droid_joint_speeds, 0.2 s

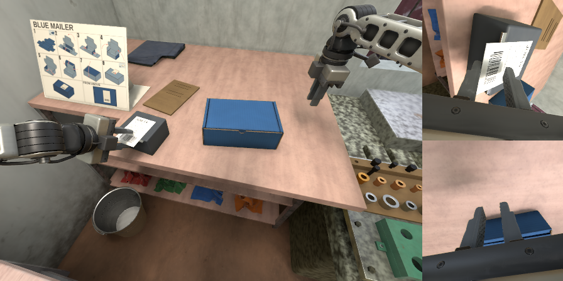R joints 90 37 -90 54 -90 90 -69, 582 -323 138, 0 0 -100, -100 8 0, 22. L joints 103 72 -132 123 -147 31 -27, 465 251 82, 65 -27 -71, 65 -27 71, 32. Torso joints 446. Base. Head 0 49. Camera 119 0 467, 66 0 -75, 0 -100 0

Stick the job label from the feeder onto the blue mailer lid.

[0.01, -0.02, 0.00, -0.03, 0.00, 0.01, -0.01, 0.80, -0.38, 0.19, 0.64, 0.08, 0.45, 0.21, -0.53, 0.81, -0.007, 0.000, 0.000, 0.00, 0.00, 0.00]
